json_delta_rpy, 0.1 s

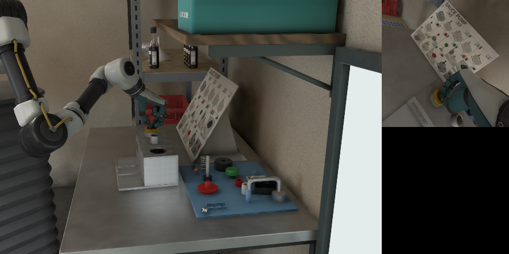R 395 -334 134, 3 0 -100, 97 -25 3, 0, tips 16 41 120, 22 55 122, 6 57 120, -10 42 57, -22 41 51. Base. Camera -487 -1278 517, 72 63 -29, 66 -75 0

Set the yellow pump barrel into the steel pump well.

{"arm": {"grip": 0.52, "thumb": {"thumb_x": -0.3, "thumb_y": -5.6, "thumb_z": 0.4}, "index": {"index_x": 0.0, "index_y": 5.5, "index_z": -0.1}, "middle": {"middle_x": 0.1, "middle_y": 4.8, "middle_z": 0.2}, "ring": {"ring_x": 0.1, "ring_y": -0.9, "ring_z": 2.9}, "little": {"little_x": 0.0, "little_y": 0.0, "little_z": 1.7}}}
